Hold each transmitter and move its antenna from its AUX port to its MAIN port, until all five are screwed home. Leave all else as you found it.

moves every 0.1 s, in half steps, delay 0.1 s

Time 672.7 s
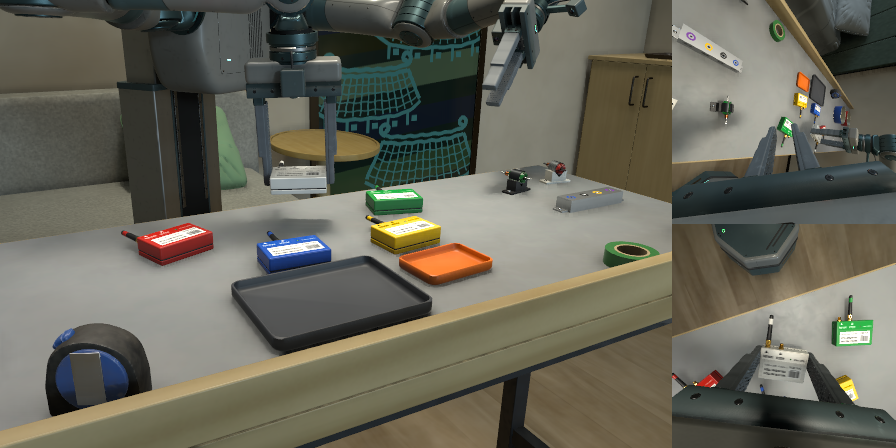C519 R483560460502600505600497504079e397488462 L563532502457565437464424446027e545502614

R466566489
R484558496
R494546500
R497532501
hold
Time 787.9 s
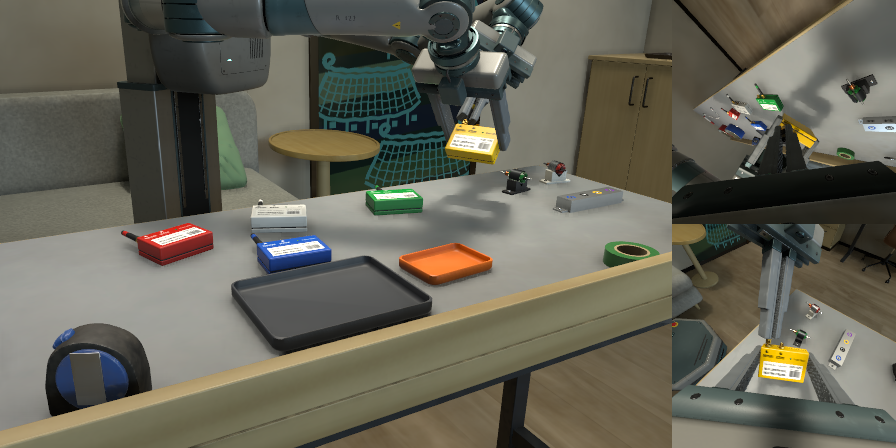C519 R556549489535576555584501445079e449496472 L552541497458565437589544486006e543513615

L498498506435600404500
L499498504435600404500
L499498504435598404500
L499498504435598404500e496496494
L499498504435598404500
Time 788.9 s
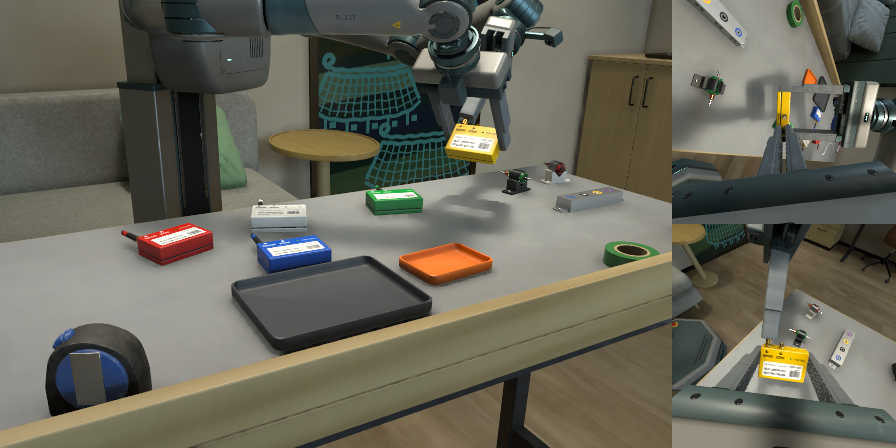C519 R556549489535576555583501445079e449495472 L552541497457565437473424441006e543514614

L499498504474540461500
hold
hold
hold
hold
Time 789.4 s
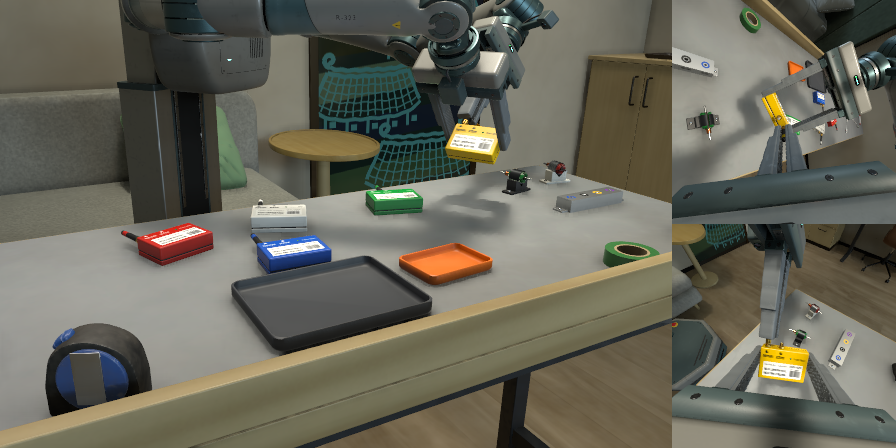C519 R556549489535576555583501445079e449495472 L552541497457565437443427462006e542514614

L498496506500500500515
hold
hold
L497496503
L497498503502494505500
L497498503517470528500e501494496
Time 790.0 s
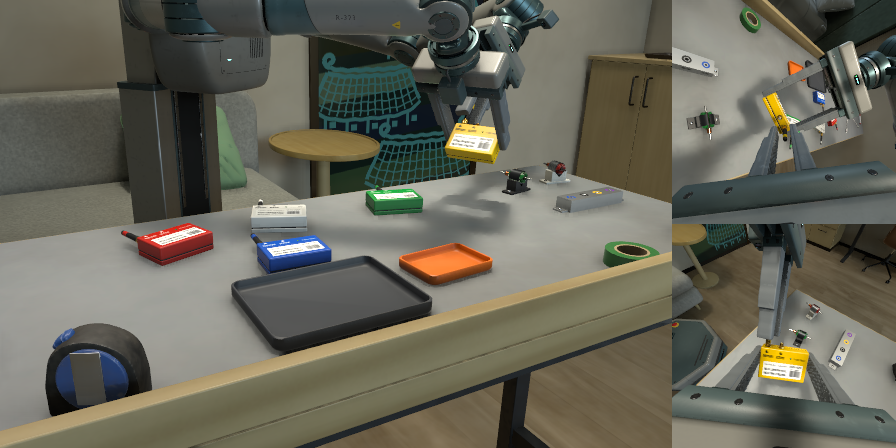C519 R556549489535576555584501445079e449495472 L552541497457565437444427462021e542514614

L497498503537442556500
L499496504553420577500
L499496504559408588500
L499496504562404591500
L497498503561404593500
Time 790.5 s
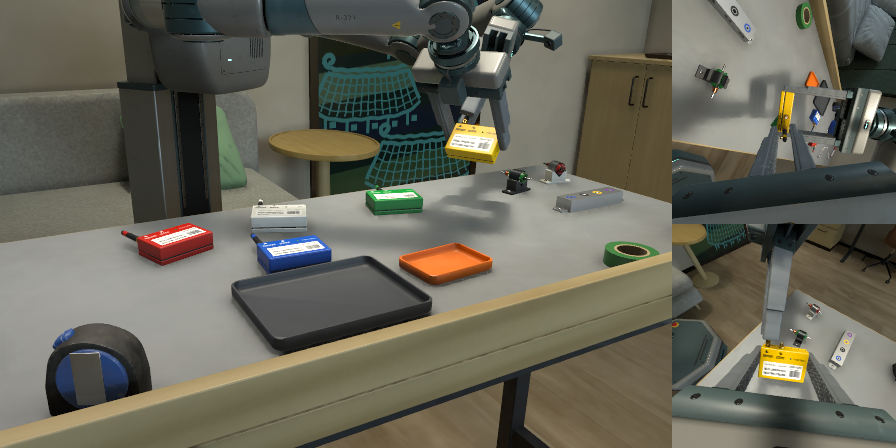C519 R556549489535576555584501445079e449495472 L552541497458565437499430429021e543513615

L499498504563404594500e495490496
L499498504563404596500
L499496504563402594500
L499496504563402594500
L499496504563402594500
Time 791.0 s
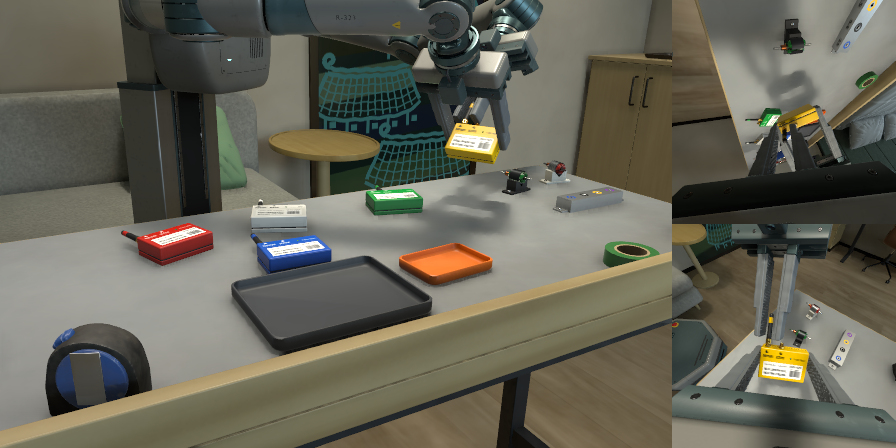C519 R556549489535576555584501445079e449495472 L552541497458565437576488436021e543513615

L499496504563402596500e498492493
L499498504563402596500
L499498504563404594500
L499498504563404594500
L497496503563404594500
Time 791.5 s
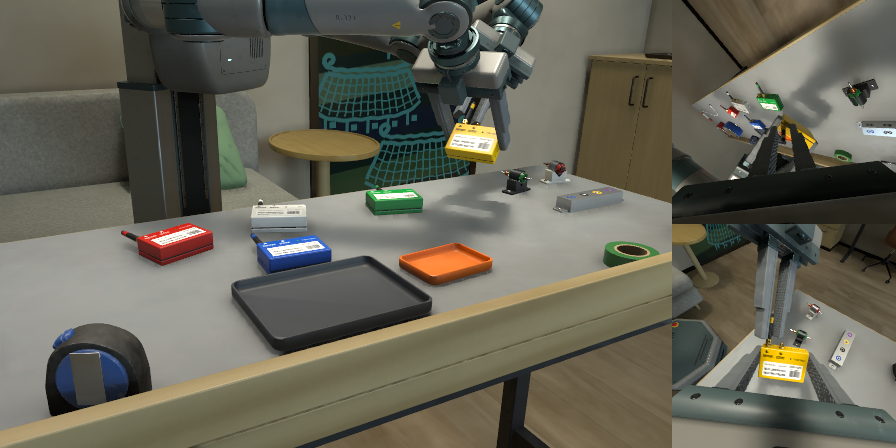C519 R556549489535576555584501445079e449496472 L552541497458565437582558505021e543513615

L496496505563402596500e501492498
L496496505563402596500
L498498506563402594500
L499498504561404593500
L497498503561404593500
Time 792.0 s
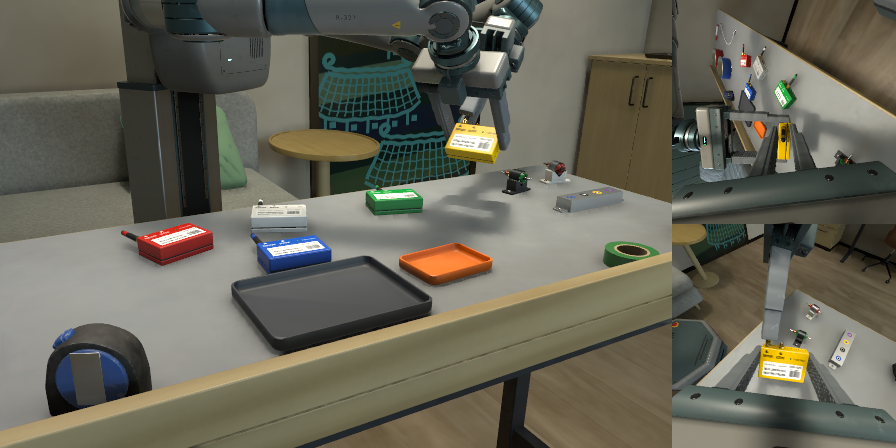C519 R556549489535576555584501445079e449495472 L552541497458565437509572569021e544512616

L497498503561402595500
L499498504563402596500
L499498504563402596500e500488494
L499496504563404596500
L499496504563404594500
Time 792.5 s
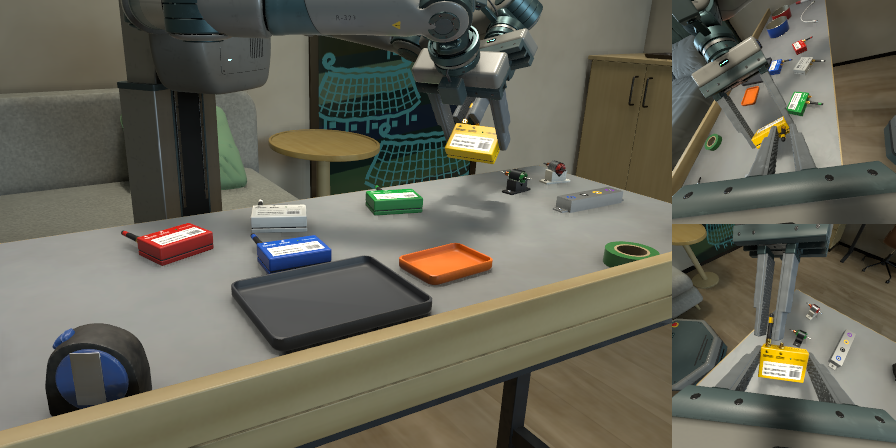C519 R556549489535576555584501445079e449495472 L552541497458565437428518567021e544511616

L499496504563402594500
L497496503560406591500
L497496503549422574500
L499498504536444554478
L499498504520468531500
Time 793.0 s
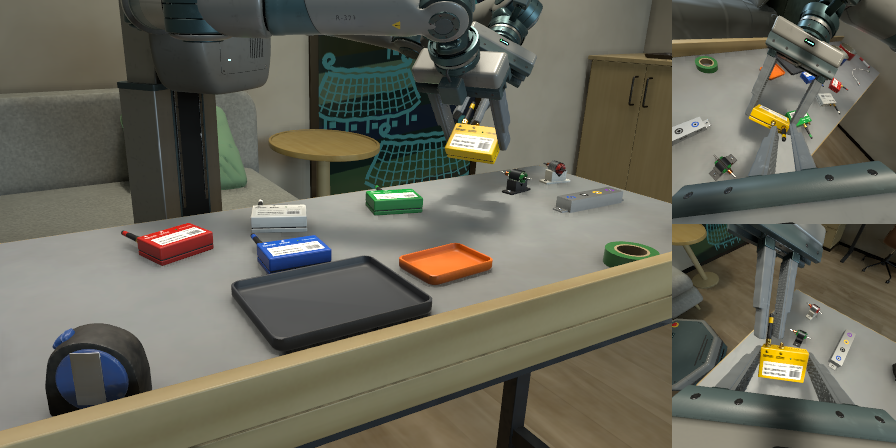C519 R556549489535576555584501445079e449495472 L552541497458565437413451508019e545510616

hold
hold
L499496504497502497500
L499496504481530472500
L499496504461558443500
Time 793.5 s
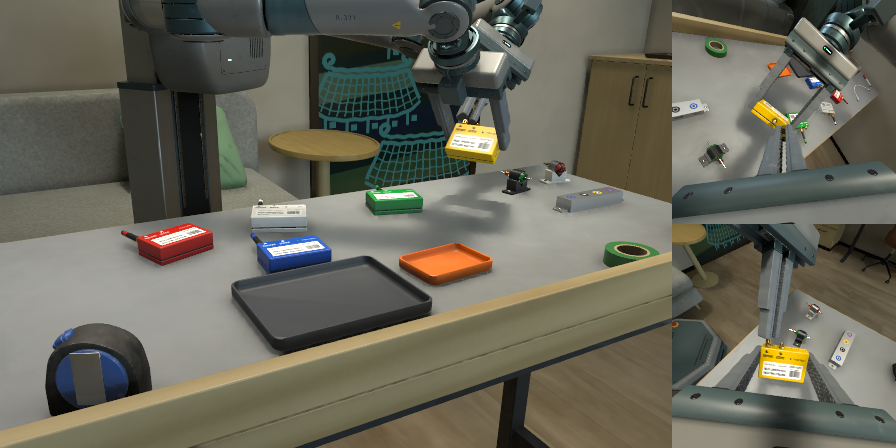C519 R556549489535576555584501445079e449495472 L552541497458565437416446501006e545510616

L499498504446582420500e494498493
L499498504440592409500
L499498504437598406500
L499496504435598404500
L497496503435600404500
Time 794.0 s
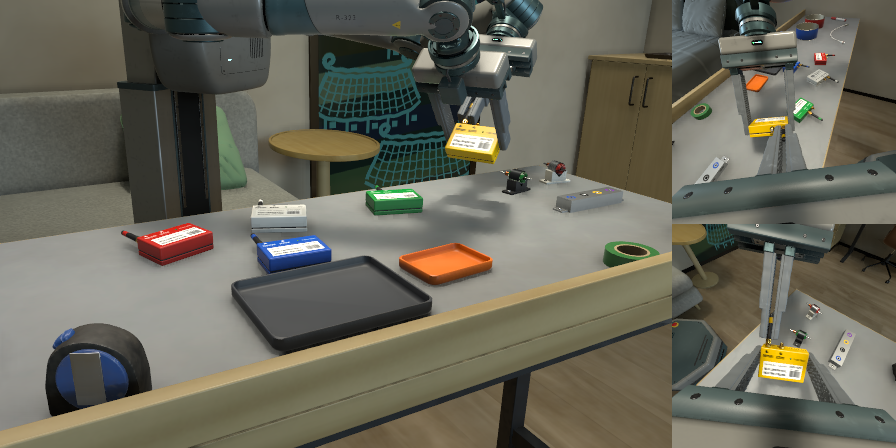C519 R556549489535576555584501445079e449495472 L552541497457565437418502557006e545510616

L497496503435600404500
L496498505435600404500
L498498506435600404500
L498498506435600404500e494500493
L498498506435600404500
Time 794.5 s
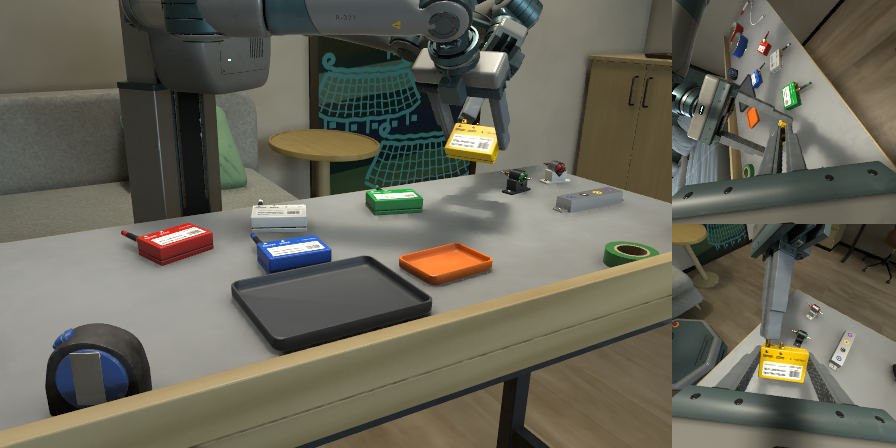C519 R556549489535576555584501445079e449495472 L552541497458565437492567574006e544512615

L498498506435600404500
L498498506435600404500
L498498506435600404500
L498496506435600404500e496494492
L498496506435600404500
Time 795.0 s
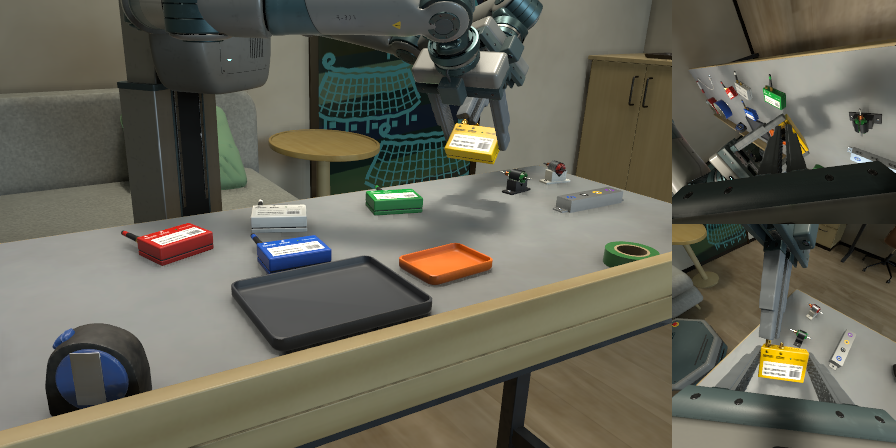C519 R556549489534576555584501445079e449495472 L552541497458565437574565518006e543513615

L498496506435600404500
L498498506435600404500
L498498506435598404500
L498498506435598404500
L500498506435600404500
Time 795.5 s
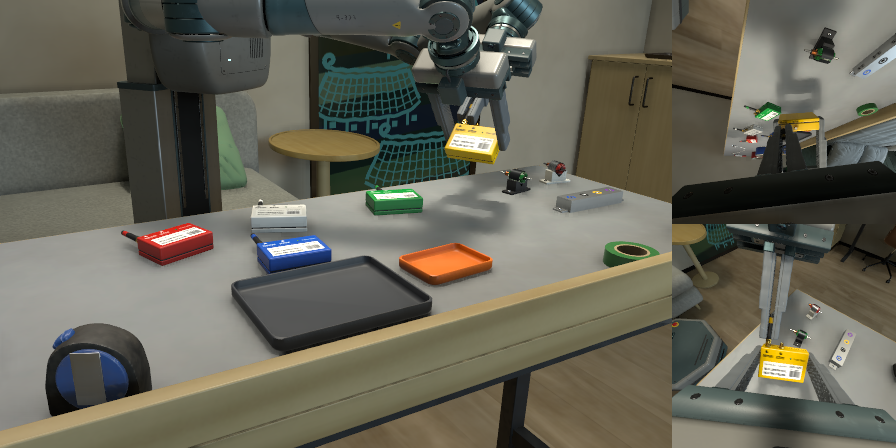C519 R556549489535576555584501445079e449495472 L552541497458565437583499444006e543513615

L500498504435600404500e494494493
L500498504435600404500
L499498504435598404500
L498498506435598404500
L498496506435600404500
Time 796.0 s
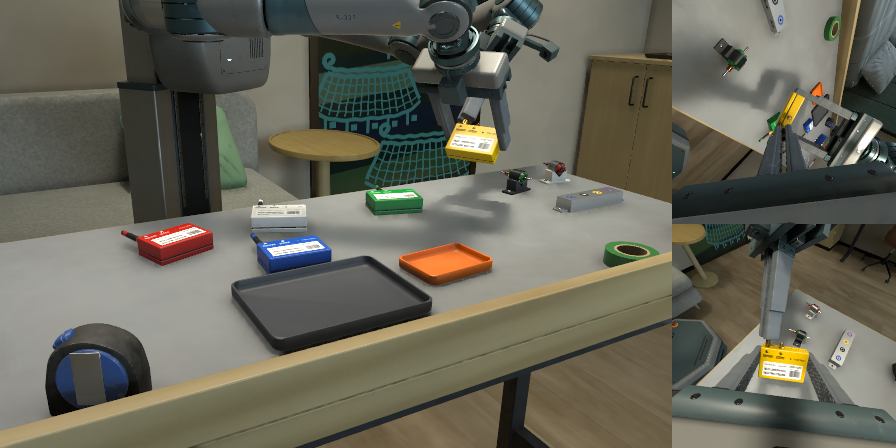C519 R556549489535576555583501445079e449495472 L552541497458565437510434425006e543513615

L500496504439594407500
L499498504455570432500
L499498504
hold
L499496504496506494500
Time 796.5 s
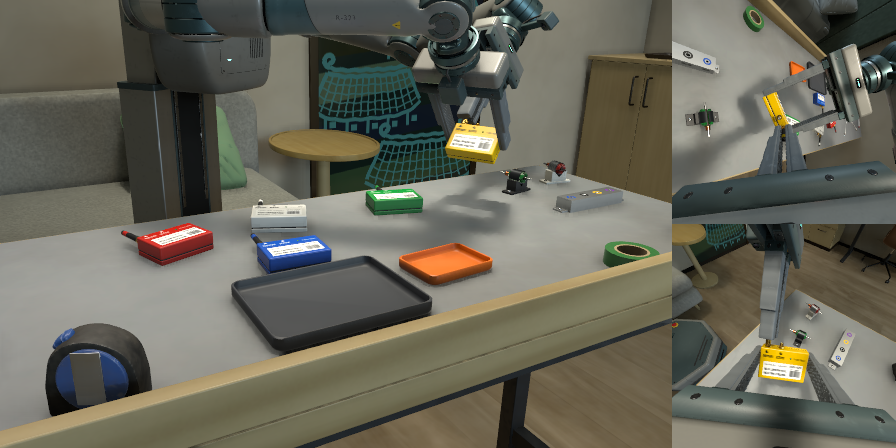C519 R556549489535576555584501445079e449495472 L552541497458565437445426461006e542514614

hold
hold
hold
L499498504500500500515
hold
hold
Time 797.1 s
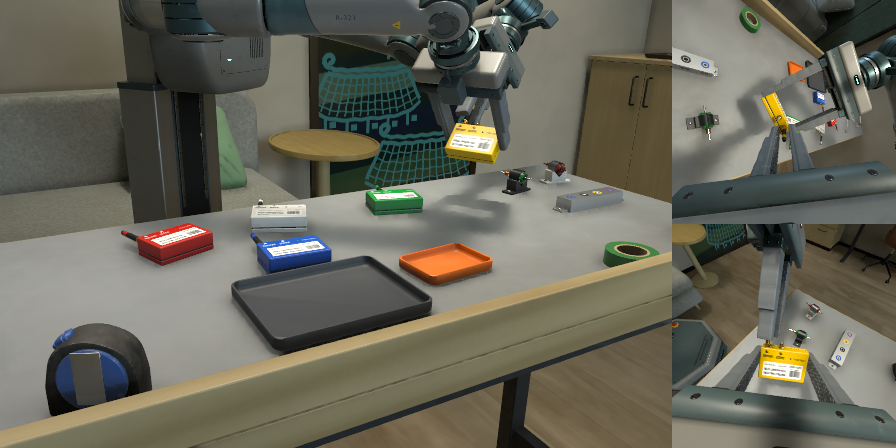C519 R556549489535576555584501445079e449495472 L552541497458565437444427462021e542514614

hold
L498496506502496505500
L498496506517470528500
L499498504537442556500e498494499
L499498504553420577500
L499498504559410588500
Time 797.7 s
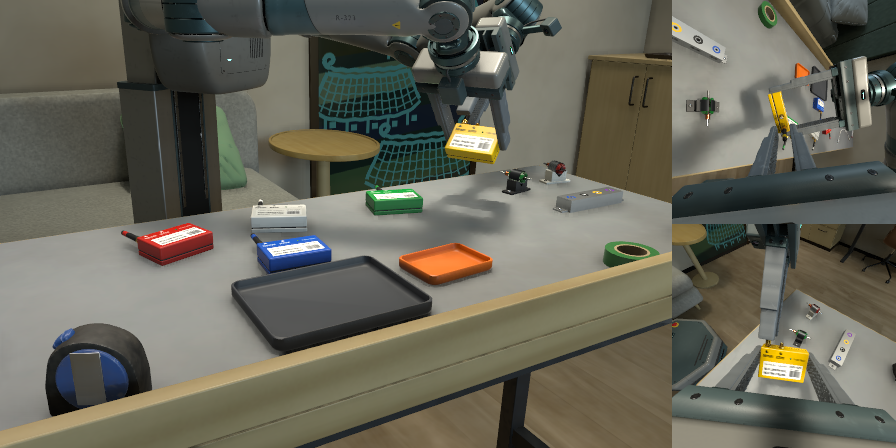C519 R556549489535576555584501445079e449495472 L552541497457565437465424445021e543514614

L499498504562404591500
L497498503561404593500
L497498503563402594500e499492497
L499496504563402594500
L499496504563402594500
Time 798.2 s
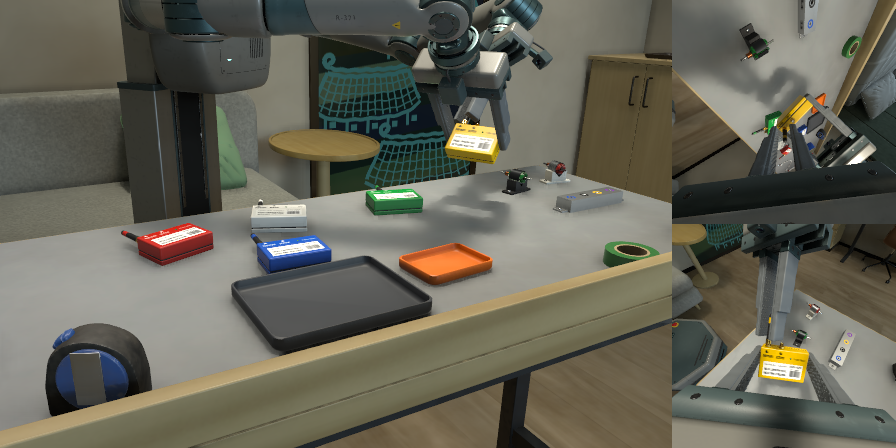C519 R556549489535576555584501445079e449495472 L552541497458565437551459424021e543514615

L499496504563402596500
L499498504563404596500
L499498504563404596500
L499498504563404594500
L499496504563404594500e498488495
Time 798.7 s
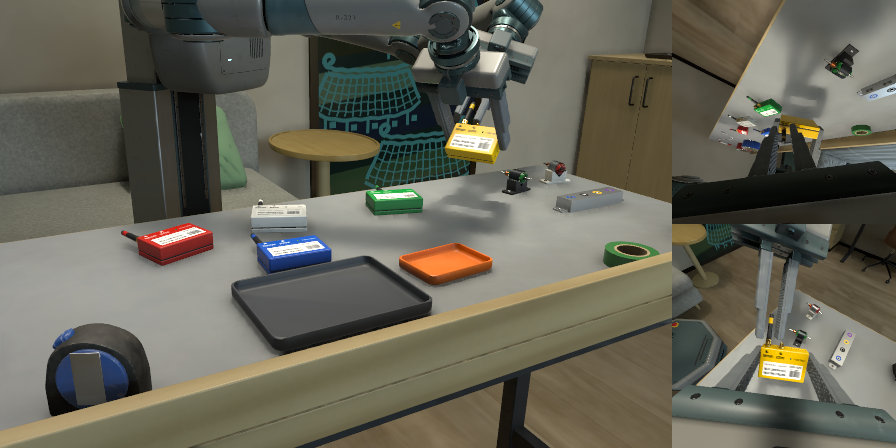C519 R556549489535576555584501445079e449495472 L552541497457565437590534473021e543513615

L499496504563402594500
L499496504563402594500
L496496505563402594500
L496498505563404596500
L499498504563404596500
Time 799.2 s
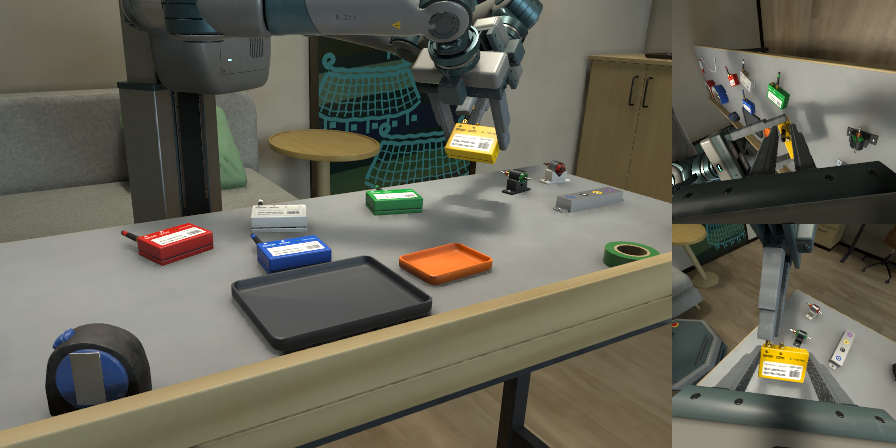C519 R556549489535576555584501445079e449496472 L552541497458565437544575548021e544512615

L499498504563402596500e498492495
L499496504563402594500
L499496504563402594500
L499498504561404593500
L497498503561404593500
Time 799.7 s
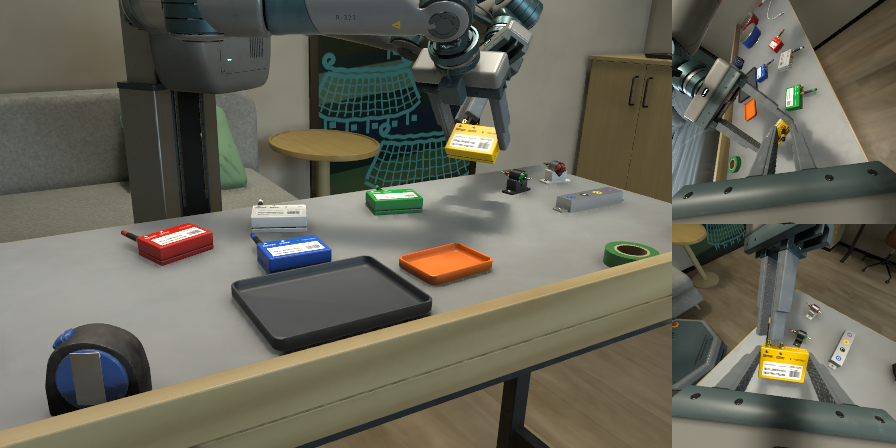C519 R556549489535576555584501445079e449495472 L552541497458565437456546577021e544511616

L497498503563402594500e498492495
L497498503563402596500
L499496504563402596500
L498496506560406591500
L499496504549424574500
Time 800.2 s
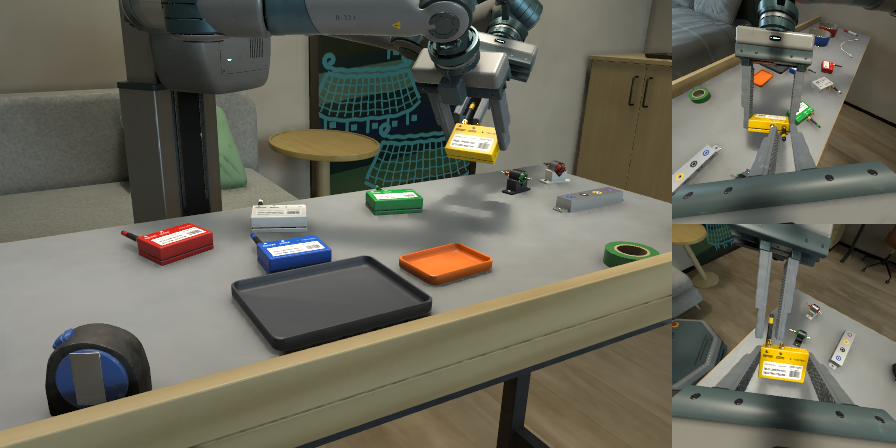C519 R556549489535576555584501445079e449495472 L552541497457565437410472533021e544511616

L499496504536444554478
L497498503520468531500
hold
L499498504
L499498504497502497500
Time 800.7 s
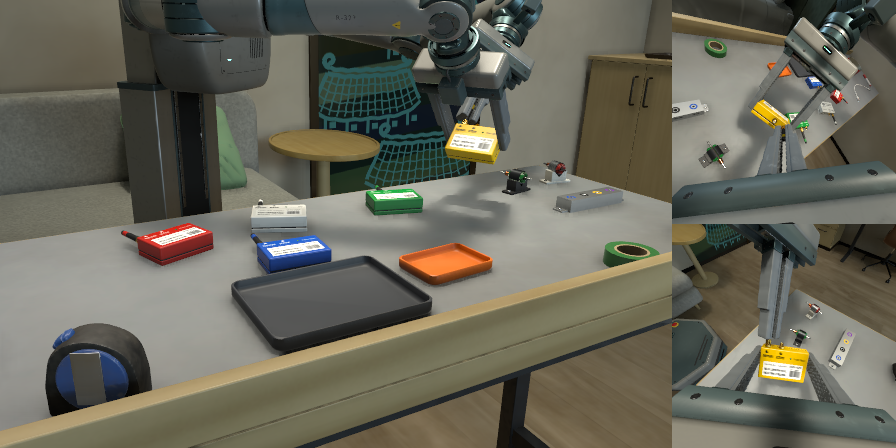C519 R556549489535576555584501445079e449495472 L552541497458565437418443497006e544510616

L499498504481528472500e498494493
L499498504461558443500
L499496504446582420500
L499496504440594409500
L499498504437598406500
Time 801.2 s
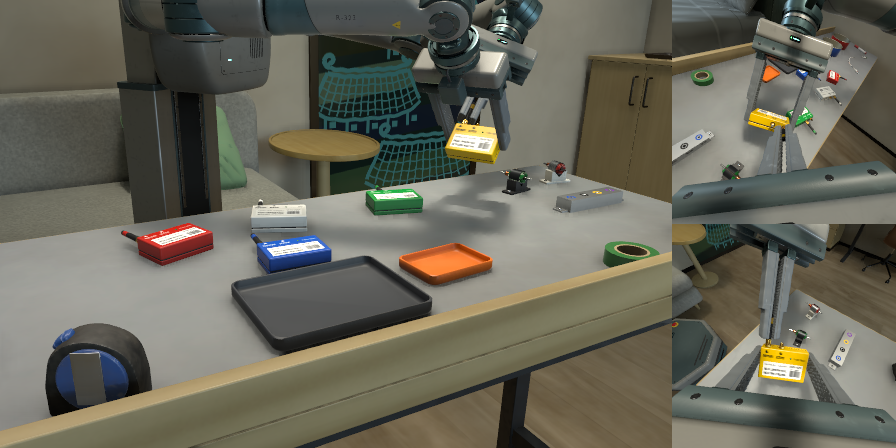C519 R556549489535576555584501445079e449495472 L552541497458565437409472532006e545510616

L499498504435598404500
L497498503435598404500
L496498505435600404500e494498493
L498498506435600404500
L499498504435600404500
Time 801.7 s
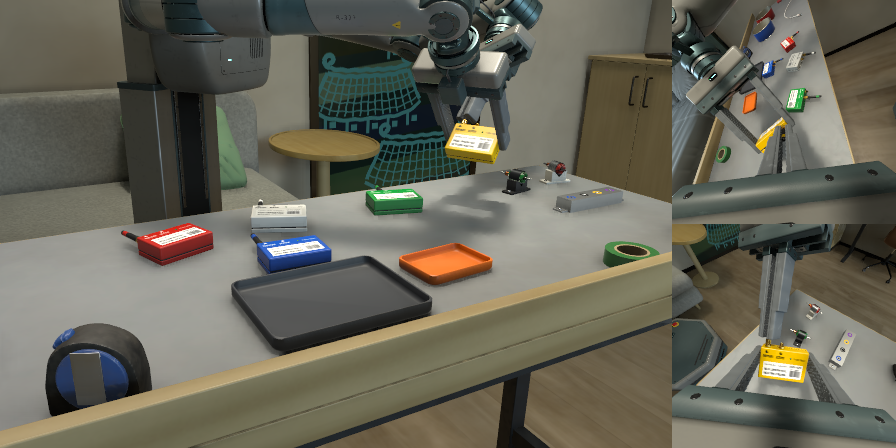C519 R556549489535576555584501445079e449495472 L552541497458565437456546577006e544512616

L499498504435600404500
L497498503435600404500
L496498505435600404500
L498498506435600404500
L498498506435600404500e493498495
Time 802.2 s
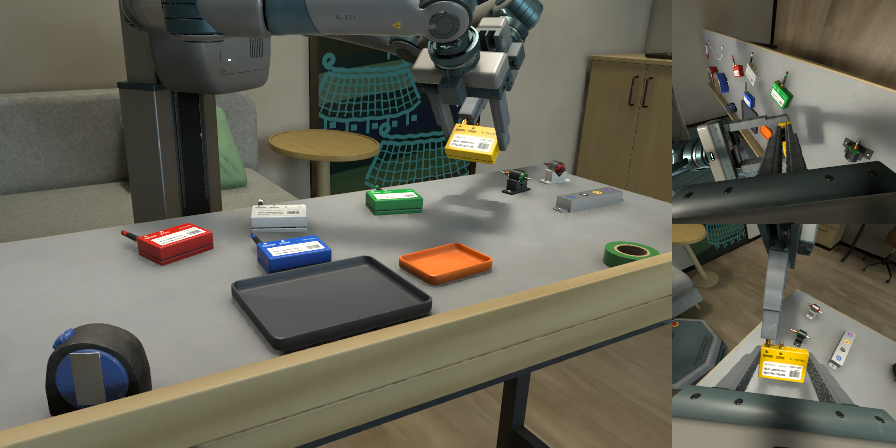C519 R556549489535576555584501445079e449495472 L552541497457565437546576547006e543512615

L498498506435600404500
L498498506435598404500
L498498506435598404500
L498498506435600404500
L498498506436600402500
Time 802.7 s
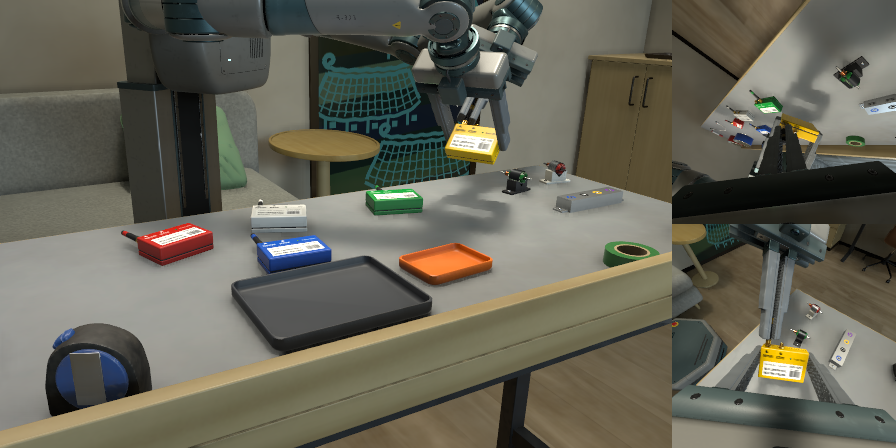C519 R556549489535576555584501445079e449495472 L552541497457565437590530470006e543513615

L498498506436600402500e496494494
L499498504434600403500
L499498504435600404500
L499498504435600404500
L499498504435598404500
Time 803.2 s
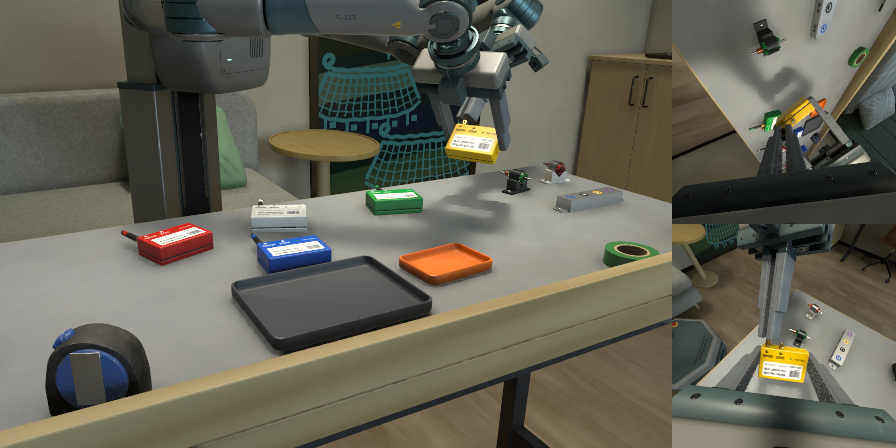C519 R556549489535576555583501445079e449495472 L552541497457565437545455423006e543513614

L498498506434598403500
L498498506434600403500
L498496506439596407500e496494494
L500496506455570432500
L500494506472542460500
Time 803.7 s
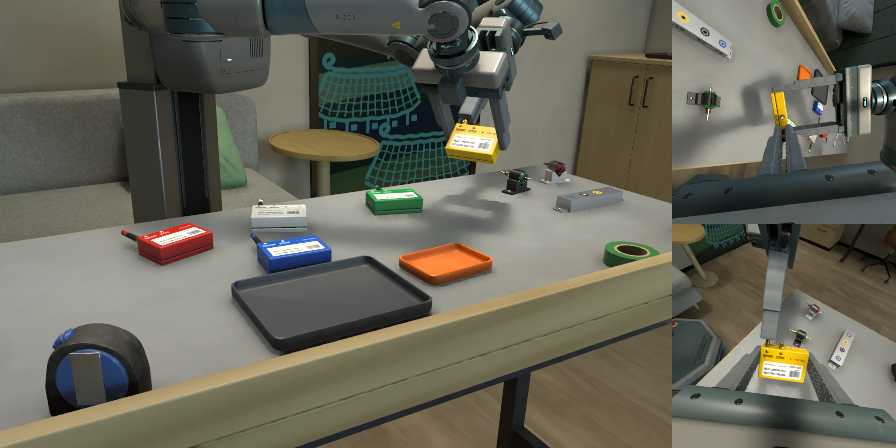C519 R556549489535576554584501445079e449495472 L552541497457565437458424450006e542514614

L500494506487518482500
hold
hold
hold
hold
R497498501 L500496506500500500521
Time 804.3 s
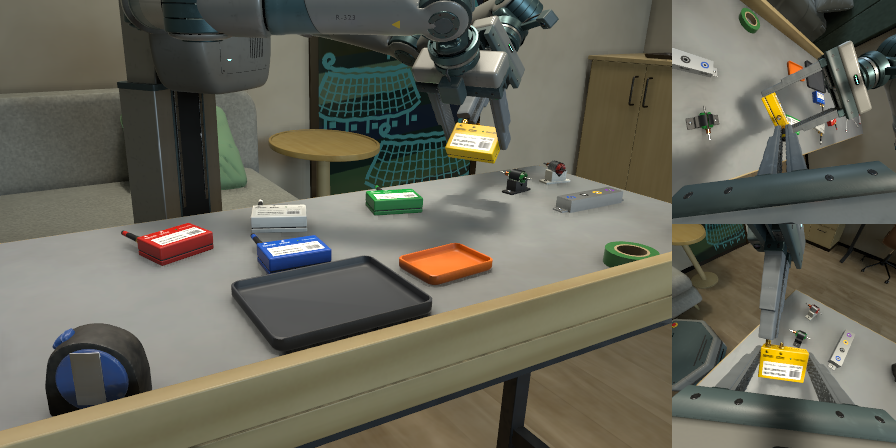C519 R556548489535576555584501445079e449495472 L552541497457565437443426463006e543514615

hold
hold
hold
L506488513
L517470530
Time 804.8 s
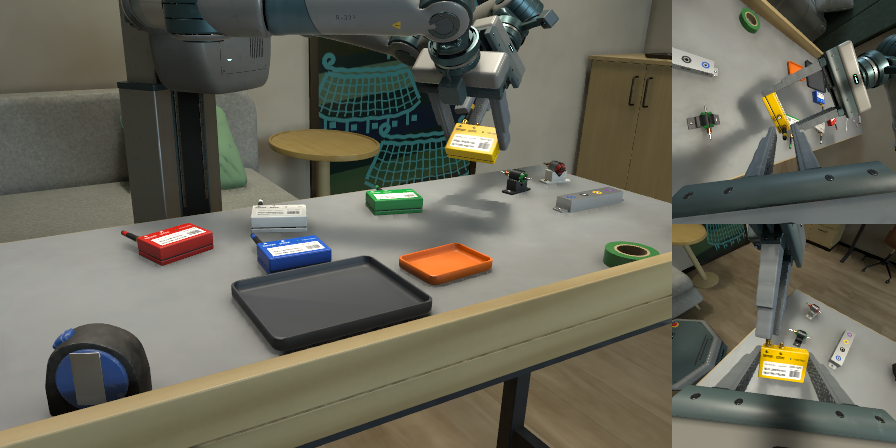C519 R556549489535576555584501445079e449495472 L552541497457565437443426463027e543514615

R494498498496496499500 L529454543501496503500
R487500489492490499500 L538446548506492507500
R474504473485480499500 L537452537508488512500
R459508455478468501500 L532468518513482518500
R446512437470456502500 L525484503512480519500
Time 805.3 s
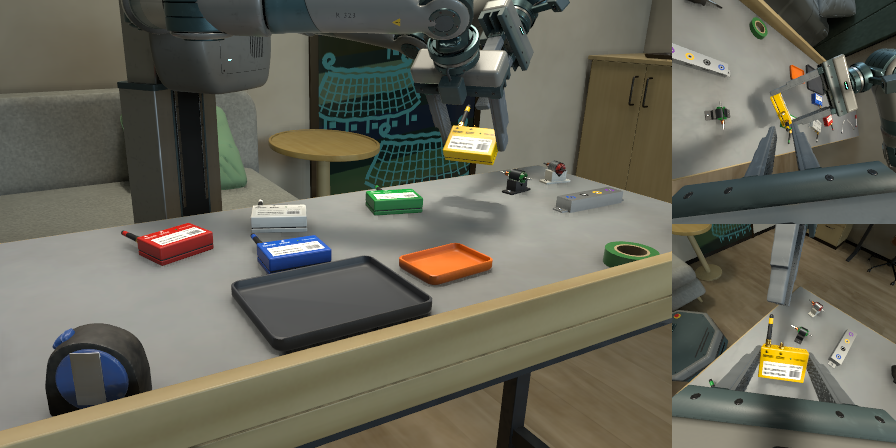C519 R554549486532578554587498451079e449495472 L559533504458565437448426458027e546510619

R438514426463448501500 L517492494513482518500
R432512419460442500500 L515496495512484515500
R429512414460440500500 L510498495510486512500
R428512412458440499500e508476503 L505498498507490509500
R429514410457440501500
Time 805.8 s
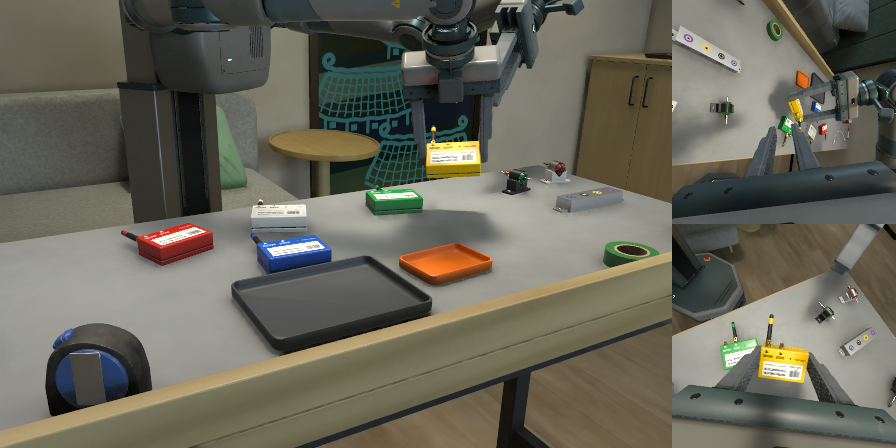C519 R542553471515590541599490486079e451492473 L562532502457565438462424447027e545505615

R432512409457440501500 L501498503
R432512409457438501500
R433512409459440502500
R435514410460440500500
R441524418464446499500e461494484
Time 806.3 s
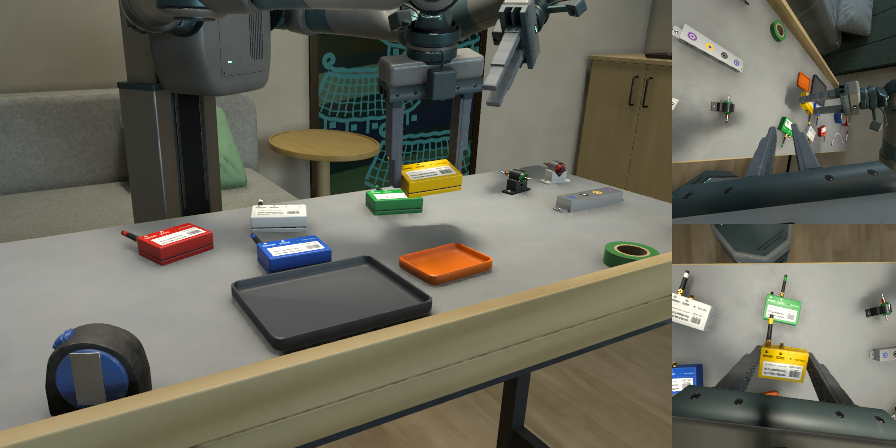C519 R528556453502598517595493530079e447488471 L563532502457566438464424445027e544504614

R452544433468454499500
R464560453477468500500
R478570473485480501500
R490564488
R495552496
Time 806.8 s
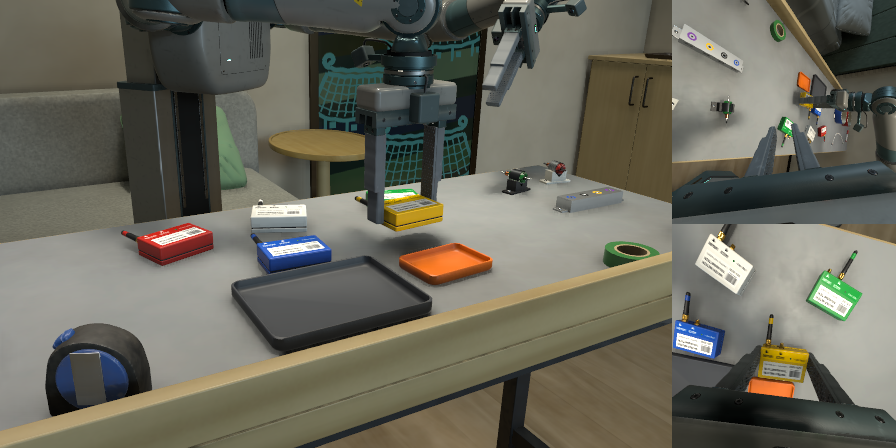C519 R521566441500600500584500554079e440490468 L563532502457566438464425445027e544504614

R497534501
R497518501 L496496505
hold
hold
hold
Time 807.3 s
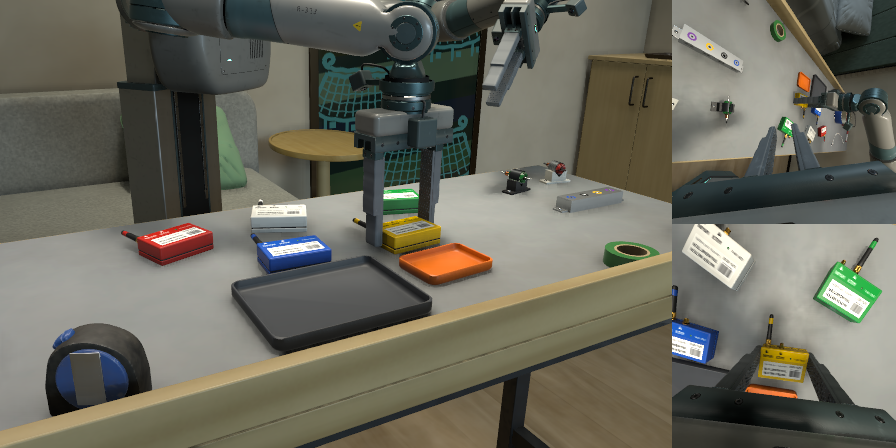C519 R520573441500600499584500555079e439493468 L563532502457566438464425445027e544504614

R499498504500500500527
hold
hold
hold
R499492504
R499470504
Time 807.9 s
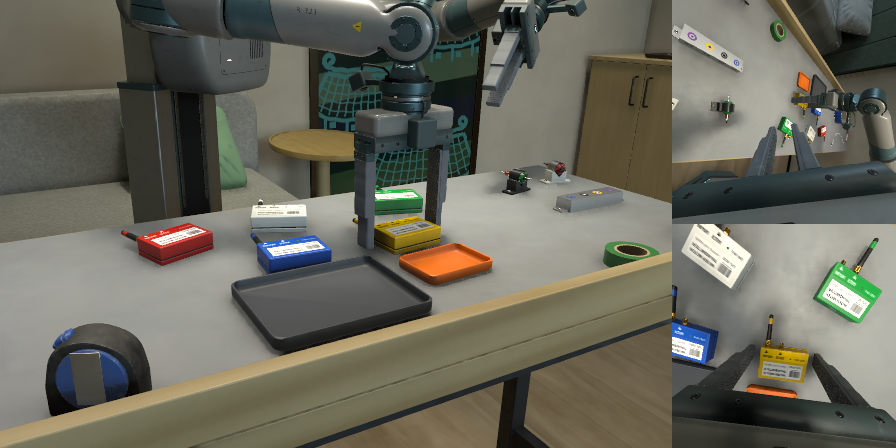C519 R520573441500600499584500555106e439493468 L563532502457566438464424445027e544504614

R499444504
R498414510500502500500
R500402523500506500500e501454503
R499416555500514500500
R500444587500524500500
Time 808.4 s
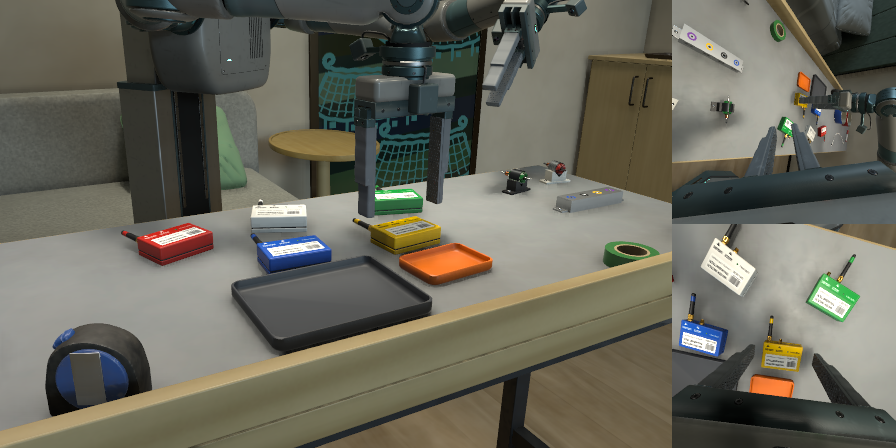C519 R520560443500600499585500553106e438489468 L563532502457566438464424445027e544504614

R498476610500530500500
R499496619500534500500
R497506616502532501500
R498510608502530501500e508496503
R498510597502526501500e509500503
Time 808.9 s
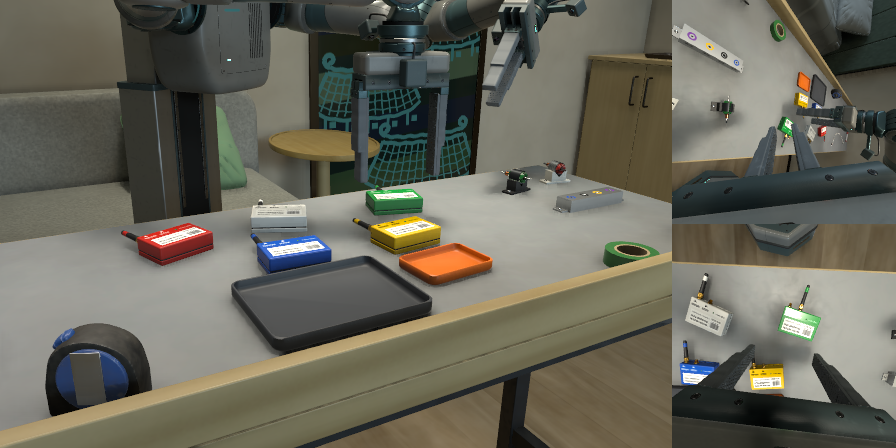C519 R521557463500600499594500535106e435485467 L563532502457566438464424445027e544504614

R498508585502522501500e513496505
R498506570502518501500e511500504
R499504555502514501500e511500504
R499502536e509502503
R499500521500506500500e508504503
